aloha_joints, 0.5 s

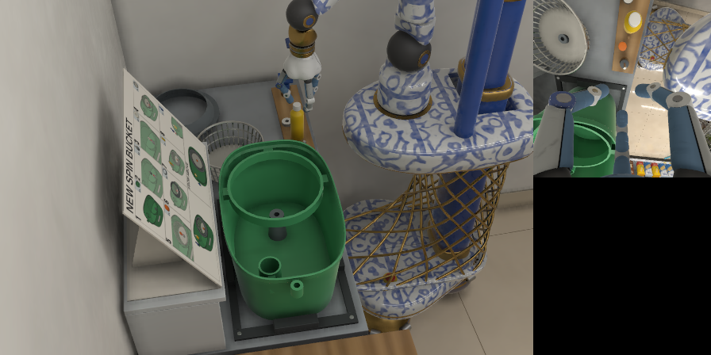R joints -32 -5 -15 126 -1 58 -143, 354 82 237, 1 0 -100, -94 34 0, 43, tips 0 -29 146, 25 15 146, -25 15 146. Torso joints 529. Base. Camera 592 1432 1386, -7 -69 -72, -99 14 -4
[-0.550, -0.085, -0.266, 2.207, -0.025, 1.010, -2.494, 0.30, 0.000, -0.029, 0.146, 0.025, 0.015, 0.146, -0.025, 0.015, 0.146, 0.529, 0.000, 0.000, 0.000]

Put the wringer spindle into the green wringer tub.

[-0.549, -0.022, -0.278, 2.279, -0.005, 0.877, -2.672, 0.30, 0.000, -0.029, 0.146, 0.026, 0.015, 0.146, -0.026, 0.015, 0.146, 0.529, 0.000, 0.000, 0.000]
